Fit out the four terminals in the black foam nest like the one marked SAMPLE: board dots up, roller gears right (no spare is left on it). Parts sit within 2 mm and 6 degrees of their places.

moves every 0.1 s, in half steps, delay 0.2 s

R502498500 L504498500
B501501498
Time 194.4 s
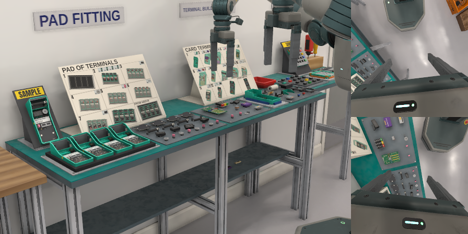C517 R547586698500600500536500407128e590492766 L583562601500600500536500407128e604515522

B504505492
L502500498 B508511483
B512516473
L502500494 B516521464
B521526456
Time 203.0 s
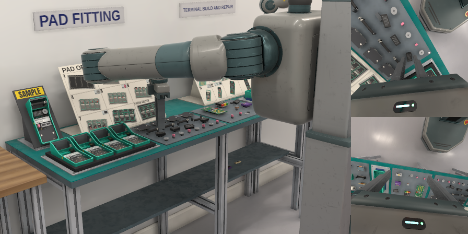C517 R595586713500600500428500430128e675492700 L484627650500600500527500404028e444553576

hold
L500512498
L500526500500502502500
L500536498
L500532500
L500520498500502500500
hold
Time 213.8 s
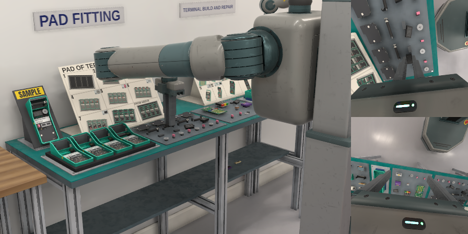C517 R595586713500600500428500430128e675492700 L491627661499600500561501421019e451554588

L384476427500494500500
L382480427
L380482425500494500500
L380488425
L380492423498494500500
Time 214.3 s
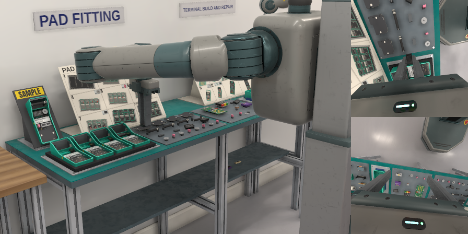C517 R595586713500600500428500430128e675492700 L468623647500600501564500423019e441551568

L380496425
L386500428498496500500
L397506434500496500500e491496431
L416510446e494498444
L437510459500496502500e495496464
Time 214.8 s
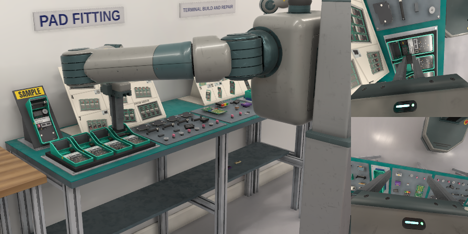C517 R595586713500600500428500430128e675492700 L444622632501600500567499425019e436549549

L462510473
L481504485
hold
hold
hold
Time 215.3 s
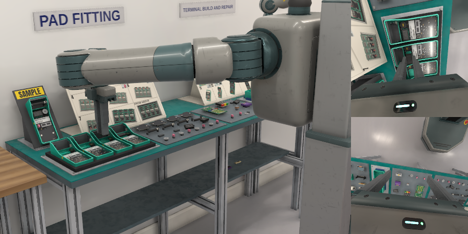C517 R595586713500600500428500430128e675493699 L434624626500600500568500427019e435549541

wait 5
L500508502
L502518504502498500500
L502526502
L502528500
L500522498
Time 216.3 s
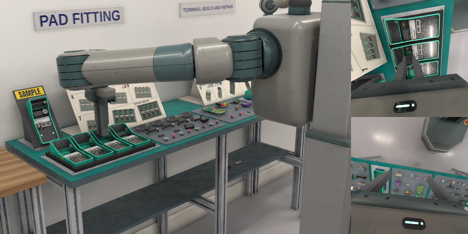C517 R595586713500600500428500430128e675493699 L434626626500600500568500427019e435549541

L500516498
L502510500
hold
hold
hold
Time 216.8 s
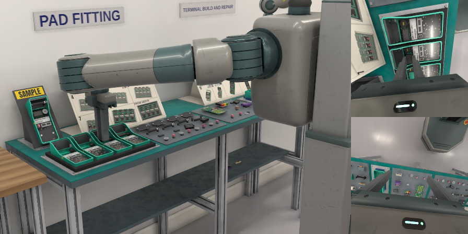C517 R595586713500600500428500430128e675493699 L434630626500600500569500427019e435552541

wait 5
L502498498500500500510
L502498498500500500508
hold
hold
L500486498
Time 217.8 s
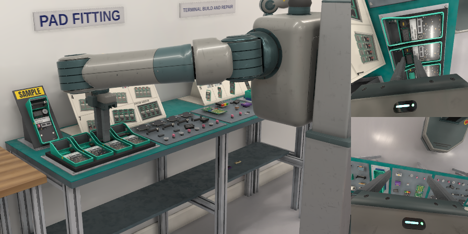C517 R595586713500600500428500430128e675493699 L434630626500600500569500427027e435552541

L500464500
L515450507502502500500
L544452523506506502500
L575466540508510503500
L603478556513514507500
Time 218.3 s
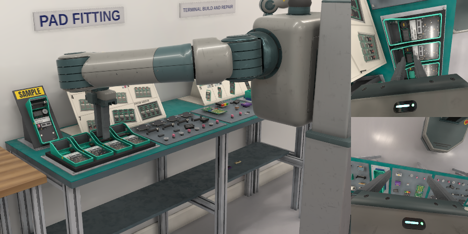C517 R595586713500600500428500430128e675493699 L434626627500600501569500427027e435550541

L619486567513518507500
L628492570515518507500
L630496570515518507500
L630500570517518507500e518508581
L630502570517518507500
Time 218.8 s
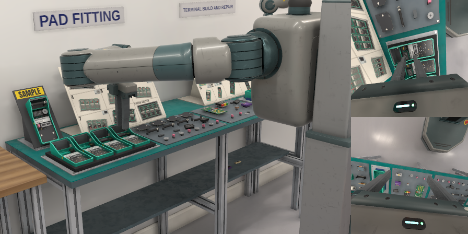C517 R595586713500600500428500430128e675493699 L453621638496600508561509421027e436549549

L630506570515518509500
L630510570515518509500
L630512572515518509500
L630516570515518509500
L628520568515518509500
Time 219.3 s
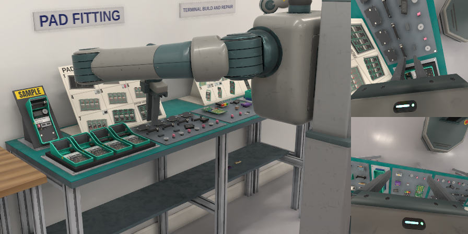C517 R595586713500600500428500430128e675492700 L479622652492598519550520416027e441552567

L621522565515516509500
L611522560513514509500
L590520549511512507500
L567516535508510505500e540512557
L542510521e525506534
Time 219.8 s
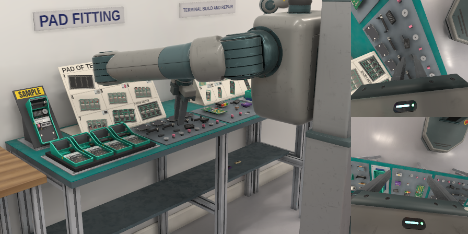C517 R595586713500600500428500430128e675492700 L504627666488595529538531413027e451558588

hold
hold
hold
hold
L500498498
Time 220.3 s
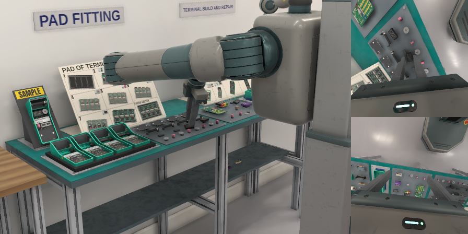C517 R595586713500600500428500430128e675492700 L513629672487594533534535413027e456559596

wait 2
L498510504502500502497
L497522508
L495530510
L495528508
L496518504
L500508502
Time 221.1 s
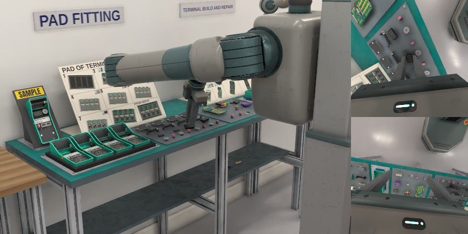C517 R595586713500600500428500430128e675492700 L513632673487593533533536413024e457561596

hold
hold
L500498498
hold
L500498498500500500492
hold
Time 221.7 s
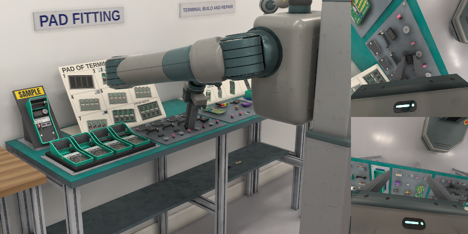C517 R595586713500600500428500430128e675492700 L513634674487593534533536413024e458563596

hold
hold
L500490498500500500496
L502478498
L487468489
L464466473498496496500
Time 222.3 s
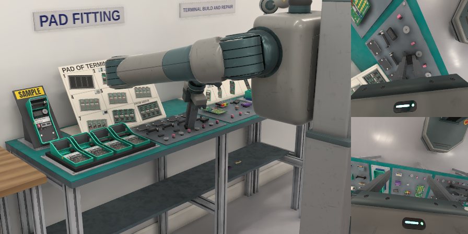C517 R595586713500600500428500430128e675492700 L513634674487593533533536413020e458562596

L432468453494492494500
L407470435491490493500
L390472426489488491500
L384472421489486491500
L384476421487486491500
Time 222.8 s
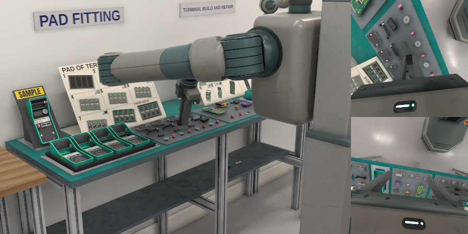C517 R595586713500600500428500430128e675492700 L504628668488594531537533413020e451558589

L383476419487486493500
L381478419487486493500e460470397
L379480419489486493500
L379484419489486493500
L381488419487486493500
